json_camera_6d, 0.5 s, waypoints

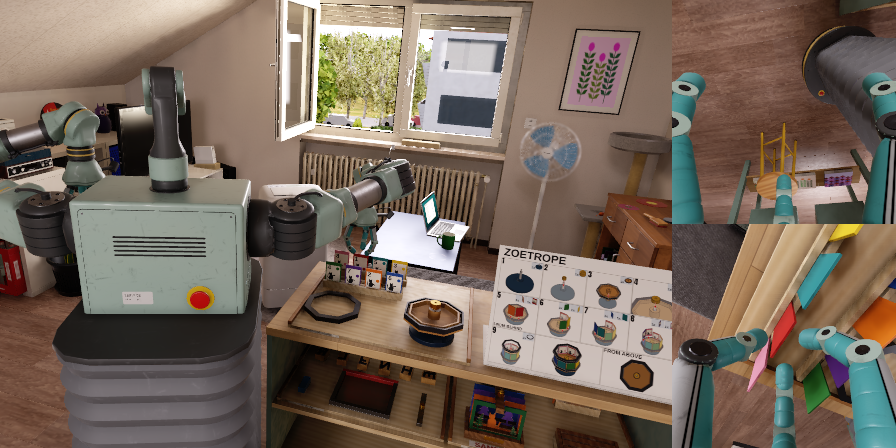R 81 81 1524, -5 94 34, -28 32 -91, 34, tips 0 -26 146, 21 12 146, -21 13 146. L -617 -15 1179, -6 94 34, 99 2 11, 142, tips 0 82 147, 71 -41 147, -71 -41 147. Base. Camera 1588, 6 -94 -34
{"right": {"position": [0.081, 0.081, 1.524], "rotation": [0.959, 0.145, -0.243, -0.278, 0.317, -0.907], "gripper": 0.034, "thumb": [0.000, -0.026, 0.146], "index": [0.021, 0.012, 0.146], "middle": [-0.021, 0.013, 0.146]}, "left": {"position": [-0.617, -0.015, 1.179], "rotation": [-0.096, -0.346, 0.933, 0.994, 0.019, 0.110], "gripper": 0.142, "thumb": [0.000, 0.082, 0.147], "index": [0.071, -0.041, 0.147], "middle": [-0.071, -0.041, 0.147]}, "base": [0.000, 0.000, 0.000]}

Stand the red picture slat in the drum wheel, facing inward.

{"right": {"position": [0.081, 0.110, 1.534], "rotation": [0.957, 0.148, -0.249, -0.285, 0.320, -0.904], "gripper": 0.020, "thumb": [0.000, -0.017, 0.146], "index": [0.016, 0.009, 0.146], "middle": [-0.016, 0.009, 0.146]}, "left": {"position": [-0.617, -0.015, 1.179], "rotation": [-0.096, -0.347, 0.933, 0.994, 0.019, 0.110], "gripper": 0.142, "thumb": [0.000, 0.082, 0.147], "index": [0.071, -0.041, 0.147], "middle": [-0.071, -0.041, 0.147]}, "base": [0.000, 0.000, 0.000]}
